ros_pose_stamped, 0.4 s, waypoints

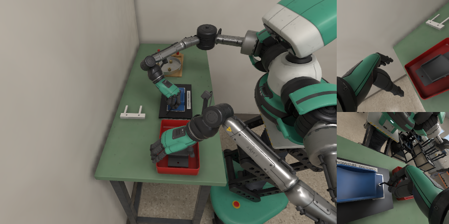R 482 -46 71, -6 11 -99, -88 47 11, 0, tips 15 38 124, 24 52 126, 6 54 125, -10 43 56, -22 42 51. L 464 279 169, 0 0 -100, -100 1 0, 96, tips 15 10 124, 21 -102 125, 4 -104 125, -12 -104 121, -28 -102 104. Base. Camera 448 622 695, 6 -70 -71, -100 -7 -2
right_pose: {position: {x: 0.4823, y: -0.0461, z: 0.0710}, orientation: {x: -0.511, y: 0.857, z: 0.063, w: 0.001}}
right_gripper: {position: 0.0000}
right_thumb: {thumb_x: 0.0150, thumb_y: 0.0381, thumb_z: 0.1242}
right_index: {index_x: 0.0245, index_y: 0.0522, index_z: 0.1255}
right_middle: {middle_x: 0.0061, middle_y: 0.0538, middle_z: 0.1253}
right_ring: {ring_x: -0.0100, ring_y: 0.0433, ring_z: 0.0563}
right_little: {little_x: -0.0222, little_y: 0.0415, little_z: 0.0509}
left_pose: {position: {x: 0.4636, y: 0.2790, z: 0.1686}, orientation: {x: -0.703, y: 0.711, z: 0.000, w: 0.003}}
left_gripper: {position: 0.0960}
left_thumb: {thumb_x: 0.0151, thumb_y: 0.0097, thumb_z: 0.1238}
left_index: {index_x: 0.0213, index_y: -0.1021, index_z: 0.1255}
left_middle: {middle_x: 0.0037, middle_y: -0.1038, middle_z: 0.1253}
left_ring: {ring_x: -0.0124, ring_y: -0.1042, ring_z: 0.1214}
left_little: {little_x: -0.0276, little_y: -0.1015, little_z: 0.1038}
base: {forward: 0.0000, left: 0.0000, turn_left: 0.000}

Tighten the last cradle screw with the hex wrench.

right_pose: {position: {x: 0.4882, y: -0.0504, z: 0.0712}, orientation: {x: -0.388, y: 0.919, z: 0.068, w: 0.010}}
right_thumb: {thumb_x: 0.0190, thumb_y: 0.0551, thumb_z: 0.1182}
right_index: {index_x: 0.0216, index_y: 0.0425, index_z: 0.1215}
right_middle: {middle_x: 0.0053, middle_y: 0.0465, middle_z: 0.1212}
right_ring: {ring_x: -0.0101, ring_y: 0.0434, ring_z: 0.0557}
right_little: {little_x: -0.0217, little_y: 0.0417, little_z: 0.0516}
left_pose: {position: {x: 0.4637, y: 0.2786, z: 0.1686}, orientation: {x: -0.703, y: 0.711, z: 0.001, w: 0.003}}
left_thumb: {thumb_x: 0.0152, thumb_y: 0.0106, thumb_z: 0.1239}
left_index: {index_x: 0.0213, index_y: -0.1031, index_z: 0.1256}
left_middle: {middle_x: 0.0037, middle_y: -0.1033, middle_z: 0.1255}
left_ring: {ring_x: -0.0123, ring_y: -0.1039, ring_z: 0.1214}
left_little: {little_x: -0.0279, little_y: -0.1031, little_z: 0.1034}
base: {forward: 0.0001, left: 0.0000, turn_left: 0.000}
